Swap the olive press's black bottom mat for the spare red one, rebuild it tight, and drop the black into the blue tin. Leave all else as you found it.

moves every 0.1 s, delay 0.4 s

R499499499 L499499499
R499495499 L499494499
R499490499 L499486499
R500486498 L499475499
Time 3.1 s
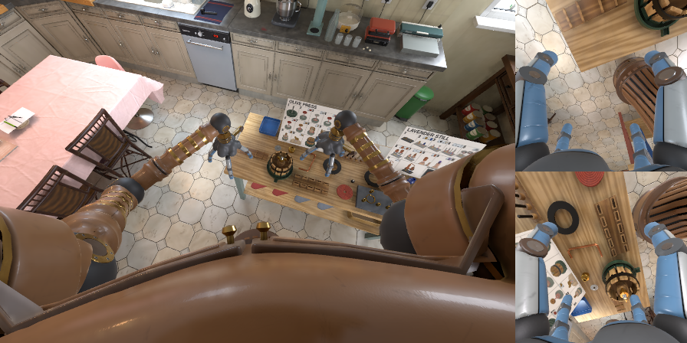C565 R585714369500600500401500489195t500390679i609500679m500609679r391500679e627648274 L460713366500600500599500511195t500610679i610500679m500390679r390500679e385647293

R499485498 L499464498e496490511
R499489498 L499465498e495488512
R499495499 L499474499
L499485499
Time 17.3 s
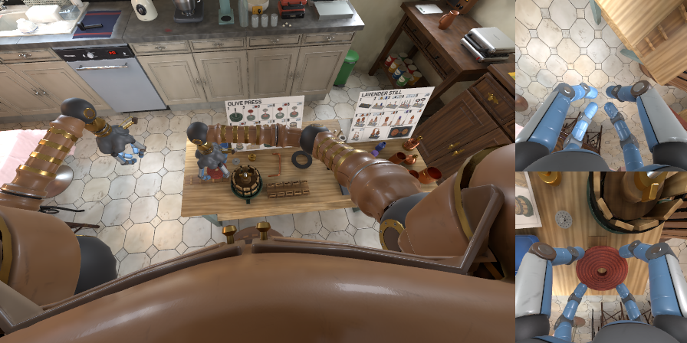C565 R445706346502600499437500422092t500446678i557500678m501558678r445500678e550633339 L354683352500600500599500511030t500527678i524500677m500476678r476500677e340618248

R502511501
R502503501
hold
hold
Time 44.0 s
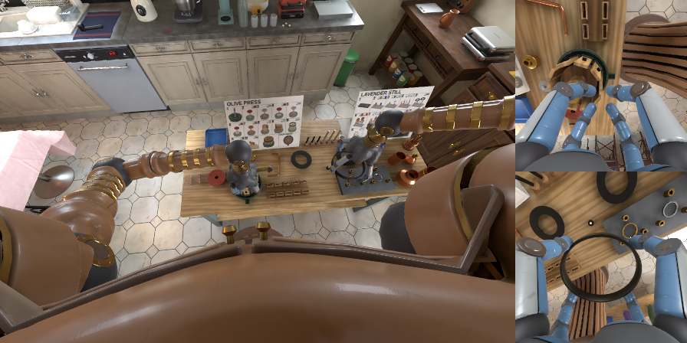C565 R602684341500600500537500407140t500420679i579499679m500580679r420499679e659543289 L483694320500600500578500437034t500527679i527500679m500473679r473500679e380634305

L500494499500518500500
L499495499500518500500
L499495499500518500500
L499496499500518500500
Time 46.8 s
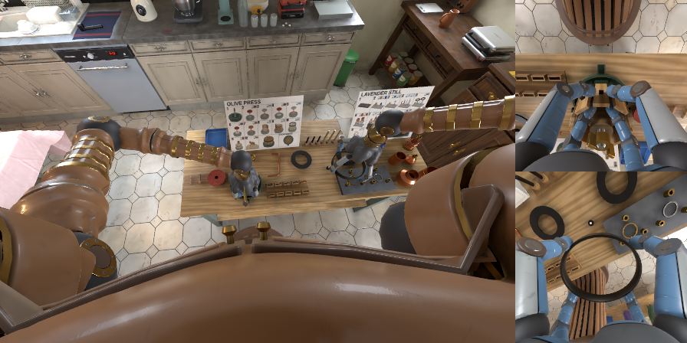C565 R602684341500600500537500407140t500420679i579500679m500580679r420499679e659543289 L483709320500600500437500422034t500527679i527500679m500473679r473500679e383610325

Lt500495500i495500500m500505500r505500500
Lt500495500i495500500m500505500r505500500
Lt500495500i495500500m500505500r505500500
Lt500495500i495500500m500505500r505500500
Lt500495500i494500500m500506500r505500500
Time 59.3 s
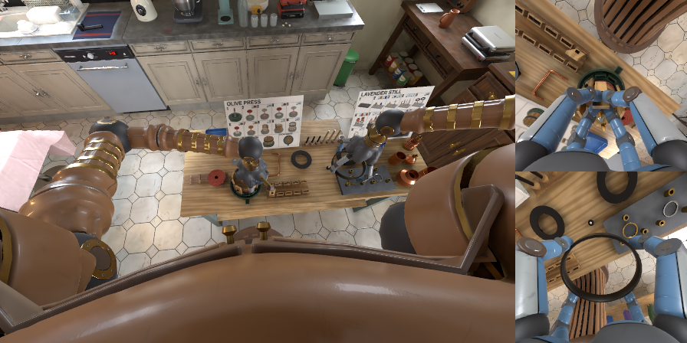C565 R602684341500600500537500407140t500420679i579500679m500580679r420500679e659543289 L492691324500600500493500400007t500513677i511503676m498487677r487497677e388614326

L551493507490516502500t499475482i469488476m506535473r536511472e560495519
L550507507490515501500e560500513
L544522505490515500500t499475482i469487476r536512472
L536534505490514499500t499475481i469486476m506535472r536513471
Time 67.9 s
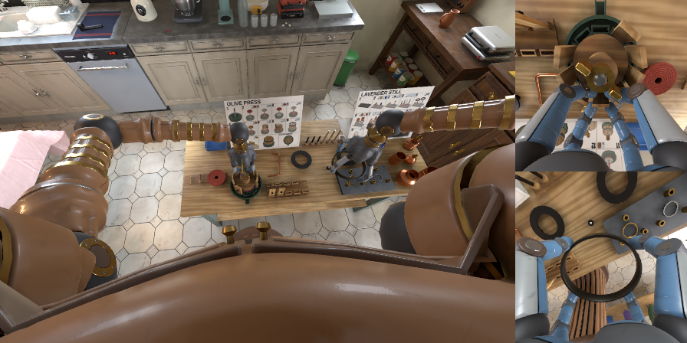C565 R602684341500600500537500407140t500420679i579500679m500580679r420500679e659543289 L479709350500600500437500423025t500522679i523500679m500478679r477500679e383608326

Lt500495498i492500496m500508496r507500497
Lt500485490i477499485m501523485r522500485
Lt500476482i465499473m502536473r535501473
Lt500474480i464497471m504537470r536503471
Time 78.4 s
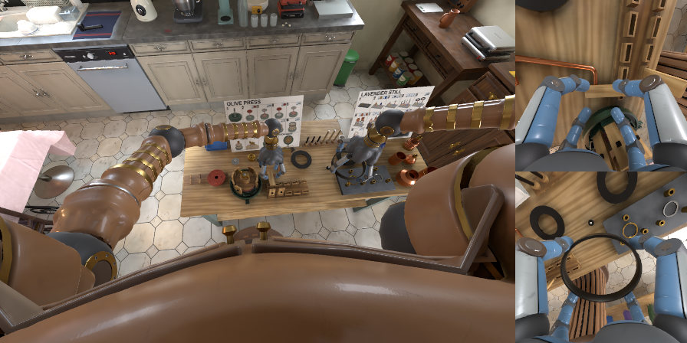C565 R601684341500600500537500407140t500421679i579500679m500580679r420500679e659543289 L515725350503595470579479443066t500543679i542500679m499457679r457500679e422625330

L499506498
Ri466504495m498463495r537504495 L498505497i503499501
Lt500495500i498499502m501506500r505500500
Lt500489500i493499502m501511500r511500500
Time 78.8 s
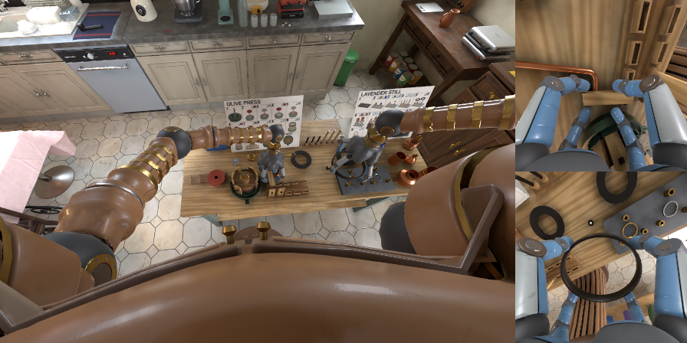C565 R601684341500600500537500407140t500421679i579500679m500580679r420500679e658543289 L515732349498596471579484441066t500543679i541500678m499457679r457500679e427627330

Lt500488500i492499502m501511500r511500500
Lt500488500i492499502m501512500r512500500
Li498499501m501504500
Lt500496497i497498498m501506497r507501496
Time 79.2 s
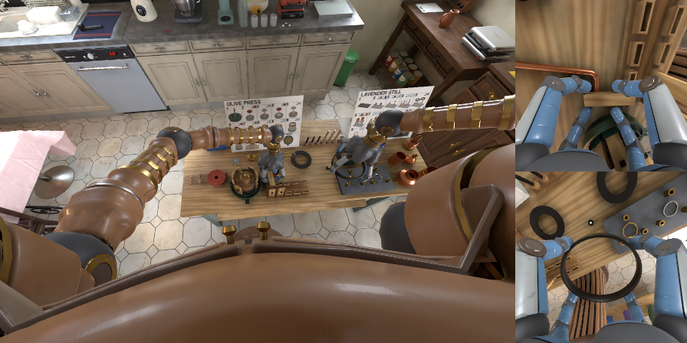C565 R601684341500600500537500407140t500421679i579500679m500580679r420500679e659543289 L515733349498596472579484441060t500540679i538501677m499460679r459500679e427627330

Lt500492494i489498494m502513492r515503491
Lt500488492i483498491m502520489r520503488
Lm503517492r517505492
Rm499464496 Lt500489495i486495494m506513494r514508494
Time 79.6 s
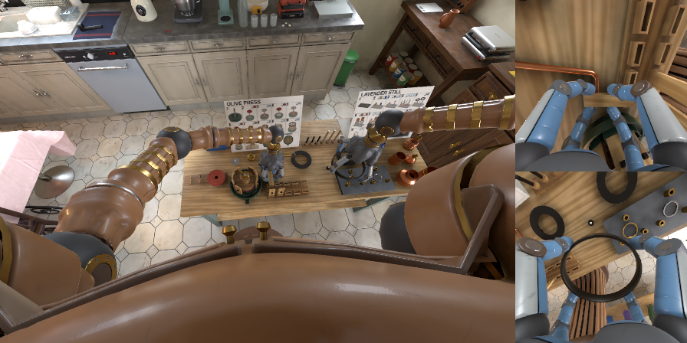C565 R601684341500600500537500407140t500421679i579500679m500580679r420500679e658543289 L515733349498596472579484441042t500530680i530502678m499468680r467498680e427627330

Li487492494m508511495r512511494
hold
Li487491494m509511495r513512494
L499498499t500488494i485491493m509513494r515513493
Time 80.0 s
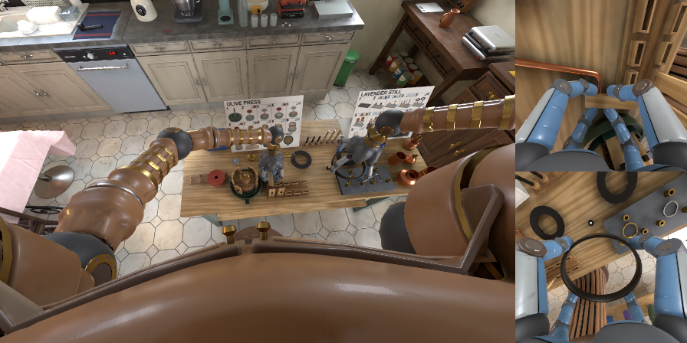C565 R601684341500600500537500407140t500421679i579500679m500580679r420500679e658543289 L515734348498596471579484441035t500528677i527505675m495474676r472494676e427627330

L499496499i484490492m510514494r515514493
L499490499m511514493r515514492
L499483499t500487493r516515492
L498473499500503496500
L497464498500508490500i484489491m512513493r515516492e474490503
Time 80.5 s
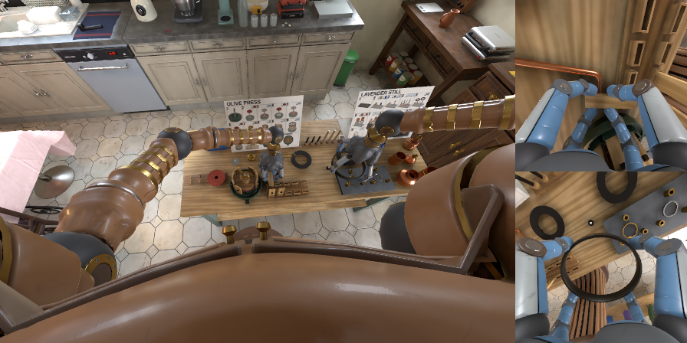C565 R601684341500600500537500407140t500421679i579500679m500580679r420500679e658543289 L515734348498596471579484441036t500529677i527504676m496473676r472495676e427627330

L494458497501512485500e463490500
L492455496501514480500i483488491m513513493r515517492e455493494
L490454495502516478500e451496488
L486454493503516477500i483487491m514513493e450499483
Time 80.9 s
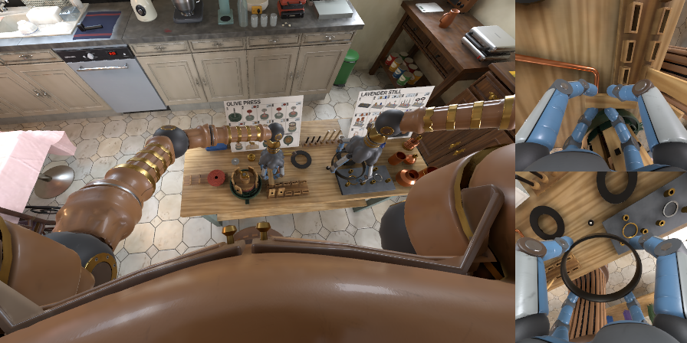C565 R601684341500600500537500407140t500421679i579500679m500580679r420500679e658543289 L515727348500596471578482440035t500529677i527504676m496474676r472495676e423625330

L482457491505516477500e449502476
L477460488506516477500e449505469
L472466486507515478500i483486491m514515493e448502466
L468472483507514478500e449503461
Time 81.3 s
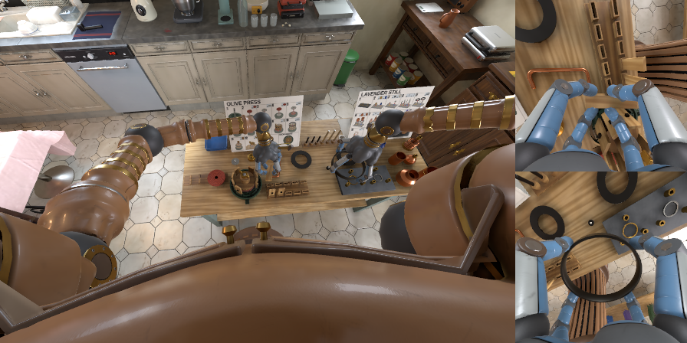C565 R601684341500600500537500407140t500421679i579500679m500580679r420500679e659543289 L513707347520594472556466425036t500529677i527504676m496474676r472496676e403622328

L464478481508514478500e449501455
L461485479510513478500i484485491m514516491e448490455
L459493478511513478500e450482456
L459501479511511480500e460490453
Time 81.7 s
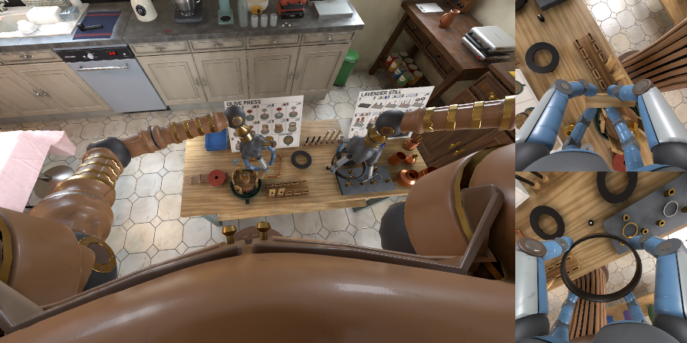C565 R601684341500600500537500407140t500421679i579500679m500580679r420500679e659543289 L504689343545586474524461411037t500528677i527504676m497472677r471497677e379622315

L461505480511510481500e472509443
L462510480511509481500e483525435
L463513481512509481500e493530434
L464517481513508480500e502532436
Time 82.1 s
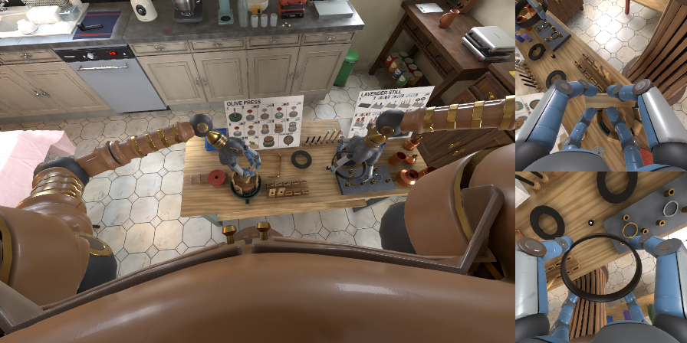C565 R602683341500600500537500407140t500421679i579500679m500580679r420500679e659543289 L489682334565572476493473404037t500528677i527503676m497472677r471496677e356618295

L464521480515508480500
L465526480516507480500
L466530481516506479500
L469534483517505479500
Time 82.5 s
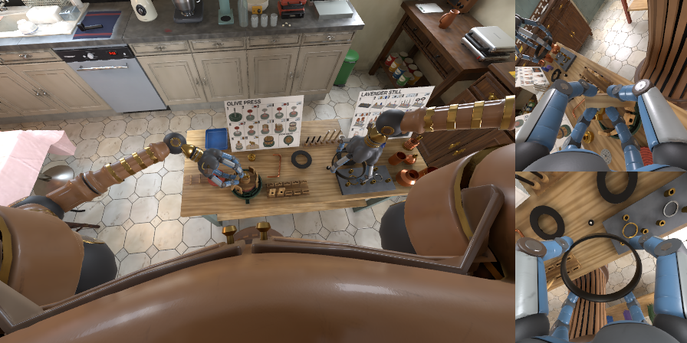C565 R602683341500600500537500407140t500421679i579500679m500580679r420500679e659543289 L473685326581555478476496403037t500528677i527503676m497472677r471496677e347626266

L472538484518504480500
L477541487517502480500e527525496
L482543490517502481500e528524510
L489537493513501486500e527522514
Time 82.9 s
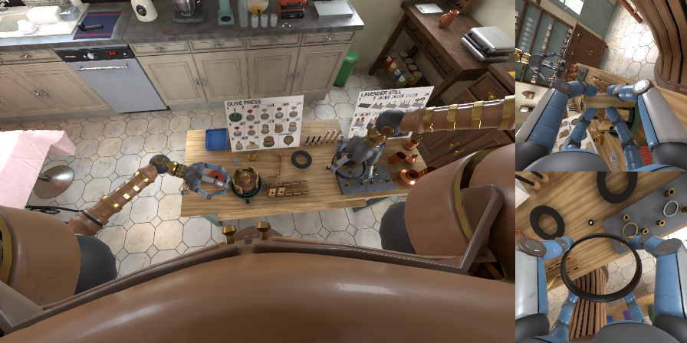C565 R602684342500600500537500407140t500421679i579500679m500580679r420500679e659543290 L458695318593532480471529409037t500528677i527503676m497472677r471496677e353640241

L496527495508500492500e520515513
L499515497
L500506498501501500500
L500501498
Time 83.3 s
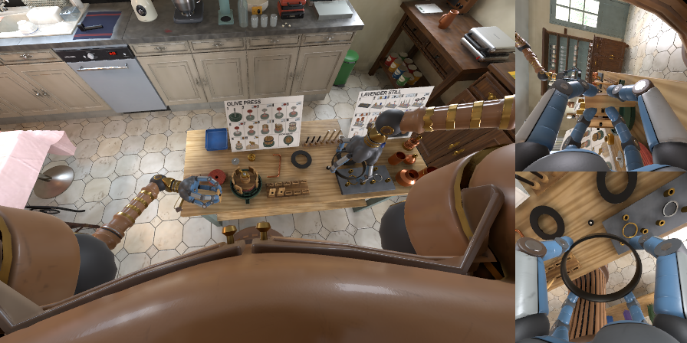C565 R602683342500600500537500407140t500421679i579500679m500580679r420500679e659543290 L448711313598507483482560422037t500528677i527503676m497472677r471496677e366652236

hold
hold
L499501499501500501500
L499502499502500500500
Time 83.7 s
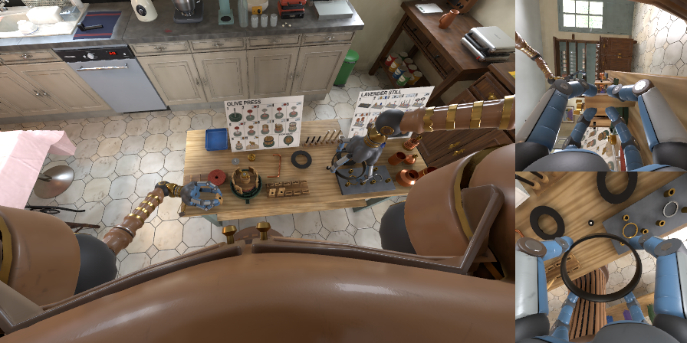C565 R602684342500600500537500407140t500421679i579500679m500580679r420500679e659543290 L447719312599501484487567427037t500528677i527503676m497472677r471496677e372657239

L499504500503500500500
L499506500504500500500
L499505499504500500500t499488494m515517491r517516491
L499504499
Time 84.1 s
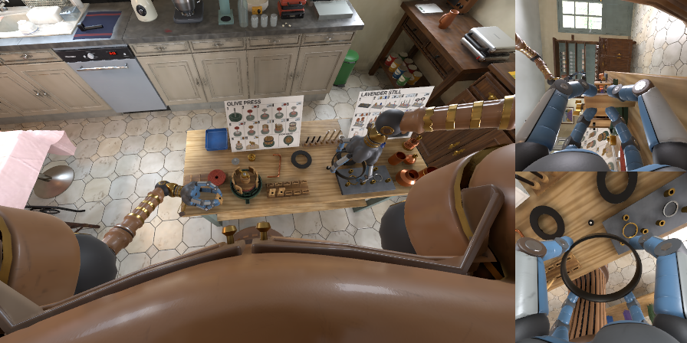C565 R602684342500600500537500407140t500421679i579500679m500580679r420500679e659543290 L447719312599502483486568428037t500528677i527503676m497472677r471496677e372656239

L499504499
L500503499
hold
hold
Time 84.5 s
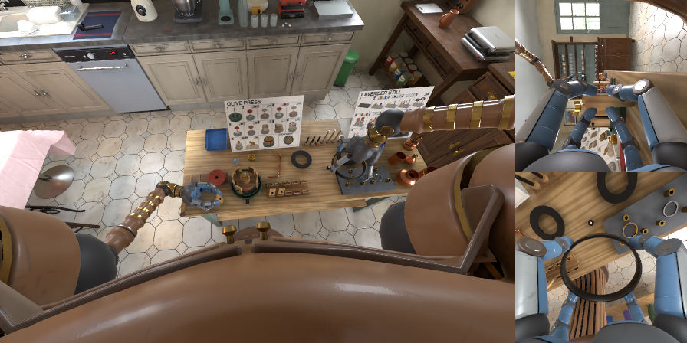C565 R602684342500600500537500407140t500421679i579500679m500580679r420500679e659543290 L447721312599502483487571431037t500528677i527503676m497472677r471496677e373657240

L499500499500500500500
hold
hold
L500500499
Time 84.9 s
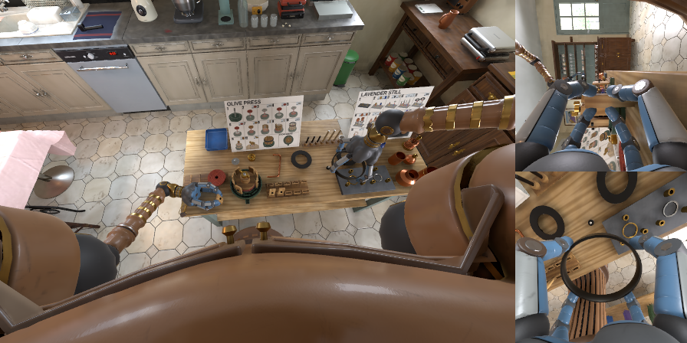C565 R602684342500600500537500407140t500421679i579500679m500580679r420500679e659543290 L446722312599502483487572431037t500528677i527503676m497471677r471496677e373658241

hold
L499500499
hold
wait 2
Lt499493497i490496496m504511495r511504495
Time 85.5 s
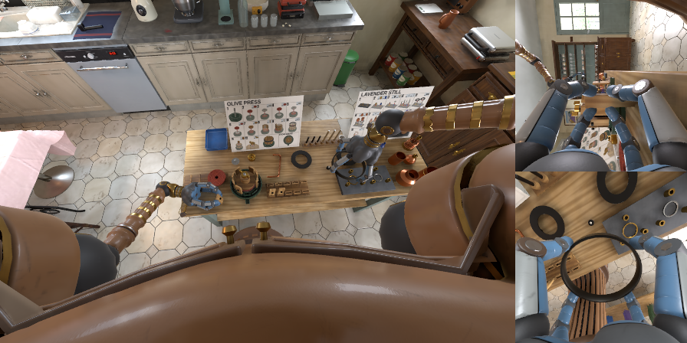C565 R602684342500600500537500407140t500421679i579500679m500580679r420500679e659543290 L446722312599502483487571431037t500528677i527503676m497471677r471496677e373658241

Lt500499499i498498499m502502499r502502499
Lt500501500i501500500m500499500r499500500
Lt500502500i502499500m501499500r498501500
Lt500502500i502499500m501498500r498502500
Lt500502500i502499500m501498500r498502500
Lt500508500i508498501m502492500r493503500
Lt500510501i512497502m503490501r491504501
Lt500507501i509498502m503493501
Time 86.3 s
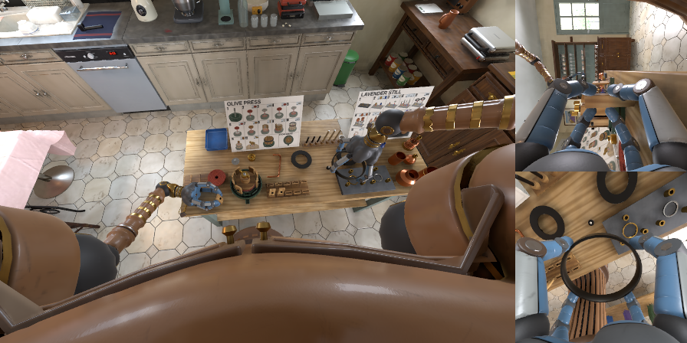C565 R602684342500600500537500407140t500421679i579500679m500580679r420500679e659543290 L446722312599502483487571431042t500531677i529504676m496469677r469495677e373658241

Lt500503501r496502501
L498499499
L495500500i501499501
L491499500
